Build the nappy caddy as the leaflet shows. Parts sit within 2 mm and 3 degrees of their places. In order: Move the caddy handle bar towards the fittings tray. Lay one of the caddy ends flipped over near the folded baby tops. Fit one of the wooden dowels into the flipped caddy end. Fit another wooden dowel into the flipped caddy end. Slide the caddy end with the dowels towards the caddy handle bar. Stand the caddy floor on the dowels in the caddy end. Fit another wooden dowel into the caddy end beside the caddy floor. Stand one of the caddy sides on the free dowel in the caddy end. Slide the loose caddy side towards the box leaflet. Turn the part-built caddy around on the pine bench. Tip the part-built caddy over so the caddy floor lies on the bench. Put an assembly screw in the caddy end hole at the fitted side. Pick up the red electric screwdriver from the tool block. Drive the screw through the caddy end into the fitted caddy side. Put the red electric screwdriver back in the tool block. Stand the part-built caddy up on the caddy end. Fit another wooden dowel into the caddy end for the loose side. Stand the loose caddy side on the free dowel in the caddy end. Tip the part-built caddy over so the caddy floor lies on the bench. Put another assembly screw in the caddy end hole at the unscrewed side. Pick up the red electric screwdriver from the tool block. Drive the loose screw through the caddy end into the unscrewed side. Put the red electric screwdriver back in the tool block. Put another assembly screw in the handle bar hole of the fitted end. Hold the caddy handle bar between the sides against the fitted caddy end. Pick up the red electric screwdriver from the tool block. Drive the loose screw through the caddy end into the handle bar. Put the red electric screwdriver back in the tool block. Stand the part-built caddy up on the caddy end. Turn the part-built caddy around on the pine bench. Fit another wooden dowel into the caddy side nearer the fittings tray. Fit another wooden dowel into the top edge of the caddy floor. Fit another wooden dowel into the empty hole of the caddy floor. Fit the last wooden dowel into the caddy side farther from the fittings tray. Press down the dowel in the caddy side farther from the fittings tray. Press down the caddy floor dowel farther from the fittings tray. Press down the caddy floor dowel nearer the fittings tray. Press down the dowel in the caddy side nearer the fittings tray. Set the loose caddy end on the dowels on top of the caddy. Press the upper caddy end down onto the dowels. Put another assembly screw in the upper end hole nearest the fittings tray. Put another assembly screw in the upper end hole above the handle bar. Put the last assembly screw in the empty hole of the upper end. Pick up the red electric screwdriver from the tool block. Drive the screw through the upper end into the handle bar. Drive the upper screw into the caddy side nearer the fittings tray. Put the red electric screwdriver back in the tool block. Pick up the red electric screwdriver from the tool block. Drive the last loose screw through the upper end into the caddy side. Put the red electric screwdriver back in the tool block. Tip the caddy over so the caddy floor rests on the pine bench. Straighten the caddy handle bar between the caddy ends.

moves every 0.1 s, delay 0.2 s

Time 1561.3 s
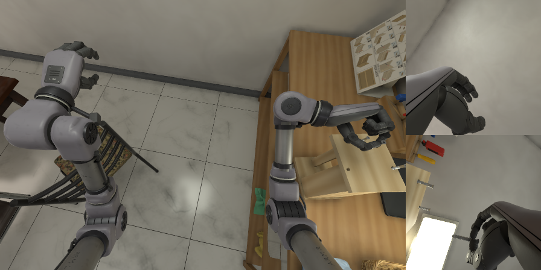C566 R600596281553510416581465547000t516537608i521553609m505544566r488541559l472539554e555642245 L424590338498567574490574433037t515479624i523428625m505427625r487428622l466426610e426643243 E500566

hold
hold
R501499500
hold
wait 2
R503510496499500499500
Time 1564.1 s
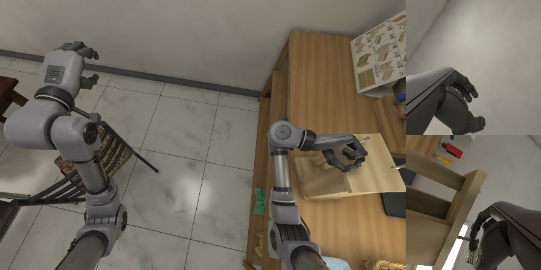C566 R605622274553505415581467549000t516537608i521553609m505544567r488541560l473538555e559649228 L424590338498567574490574433037t515479624i523428625m505427625r487428622l466426610e426643243 E500566

R498502501
R499501502
R501501502
R502501501
R502502499
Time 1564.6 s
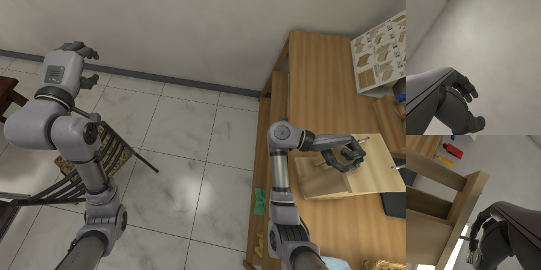C566 R604623274553505415581467549000t516537608i521553609m505544567r488541560l473538555e558649228 L424590338498567574490574433037t515479624i523428625m505427625r487428622l466426610e426643243 E500566

R500503499
R499504499
R499503500
R500502500
hold
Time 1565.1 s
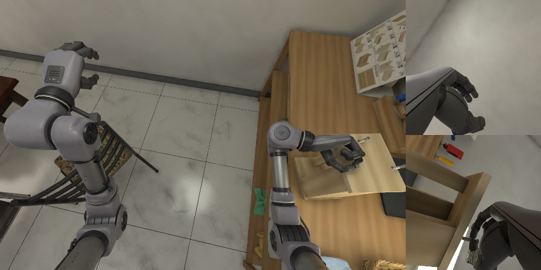C566 R604624274553505415581467549000t516537608i521553609m505544567r488541560l473538555e558650227 L424590338498567574490574433037t515479624i523428625m505427625r487428622l466426610e426643243 E500566

hold
hold
Rt500501499i500499499
Rt499500500i500499500
Rt500499500i500501500
hold
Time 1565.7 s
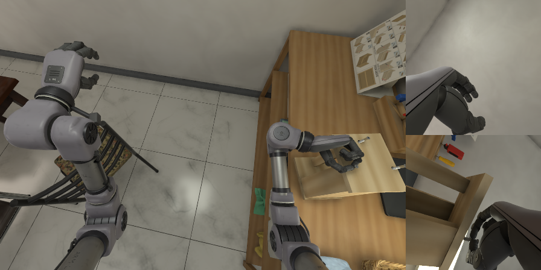C566 R604624274553505415581467549000t516537608i521553609m505544567r488541560l473538555e558650227 L424590338498567574490574433037t515479624i523428625m505427625r487428622l466426610e426643243 E500566

Rt500498500i500502500
Rt500498500i500502500
Rt500495500i501507500m500499503r500499503l500500502
Rt500494500i501508500m500499505r500499504l500499503
Rt500496500m500499505r500499505l500499504
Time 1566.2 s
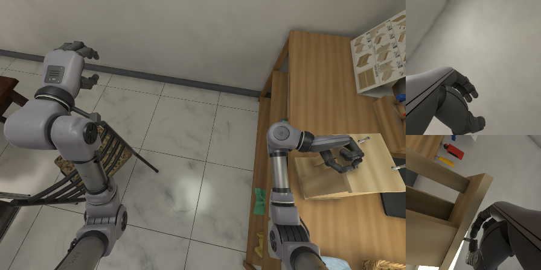C566 R604624274553505415581467549000t516535608i522555609m505544567r488541560l473538555e558650227 L424590338498567574490574433037t515479624i523428625m505427625r487428622l466426610e426643243 E500566

Rm500500504
Rr500500502
Rl500500501
hold
hold
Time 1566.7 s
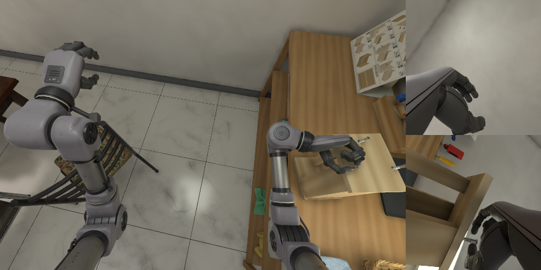C566 R604624274553505415581467549008t516530608i522563610m505543574r489540566l473537559e558650227 L424590338498567574490574433037t515479624i523428625m505427625r487428622l466426610e426643243 E500566

R495497508
R489491516
R487480519
R490470516
R493467512
R495470509
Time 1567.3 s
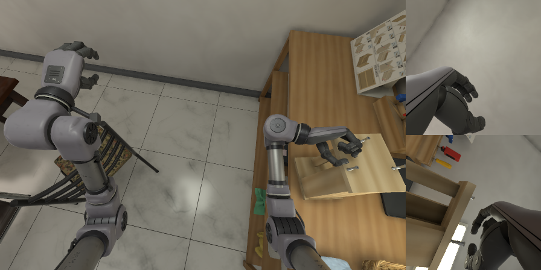C566 R600617280553506415581467549008t516530608i522563610m505543574r489540566l473537559e555647235 L424590338498567574490574433037t515479624i523428625m505427625r487428622l466426610e427643243 E500566

R496477506
R497483504
R499491502
hold
R500500500
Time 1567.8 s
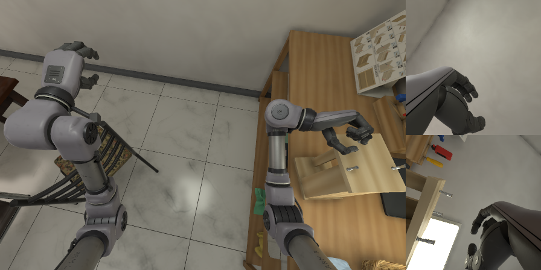C566 R599606284553506415581467549008t516530608i522563610m505543574r489540566l473537559e554644242 L424590338498567574490574433037t515479624i523428625m505427625r487428622l466426610e426643243 E500566

hold
hold
hold
R513501488505500498500
R527501474511499496500
R542498462518496495500
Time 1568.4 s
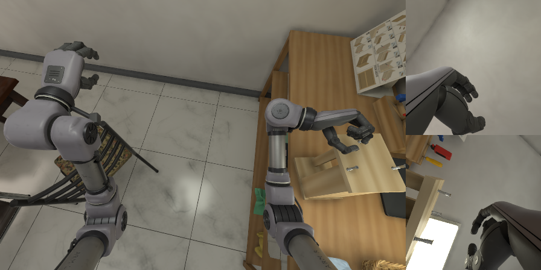C566 R599606283553506415581467549008t516530608i522563610m505543574r489540566l473537559e555644241 L424590338498567574490574433037t515479624i523428625m505427625r487428622l466426610e426643243 E500566

R547495460522492494500
R548490464524488494500
R546486472525485495500
R540484485525481498500
R535484497524478501500
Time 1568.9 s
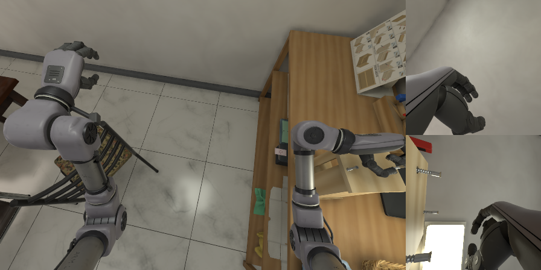C566 R621605266565528429571443542007t516530608i522563610m505543574r489540566l473537559e581646221 L424590338498567574490574433037t515479624i523428625m505427625r487428622l466426610e426643243 E500566

R529487510521478505500
R523490519518479508500
R519495526515481511500
R515500530513483514500
R513505531511487516500
